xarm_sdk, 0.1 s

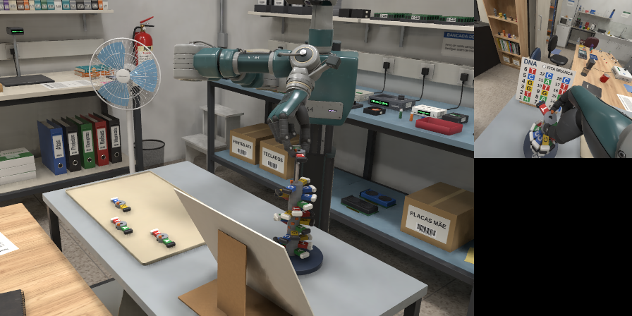R 572 3 1128, 28 33 -90, 77 -63 1, 14, tips 15 26 124, 15 66 126, 7 44 65, -10 42 59, -21 41 53. Base. Camera 1581 106 1457, -92 -22 -33, -24 97 2
arm.set_servo_cartesian([572.2, 2.9, 1127.5, 179.4, -25.4, 51.1])
arm.set_gripper_position(121)
arm.move_thumb(15.1, 26.4, 124.4)
arm.move_index(15.1, 65.9, 125.8)
arm.move_middle(6.5, 44.0, 65.0)
arm.move_ring(-9.7, 41.9, 58.6)
arm.move_little(-21.2, 40.5, 53.0)
base.move(0.0, 0.0, 0.0)

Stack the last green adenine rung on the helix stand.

arm.set_servo_cartesian([572.5, 2.2, 1124.1, 179.4, -25.4, 51.0])
arm.set_gripper_position(0)
arm.move_thumb(15.4, 32.5, 123.3)
arm.move_index(15.2, 59.8, 124.3)
arm.move_middle(6.5, 44.5, 65.1)
arm.move_ring(-9.8, 41.8, 58.6)
arm.move_little(-20.8, 40.6, 53.1)
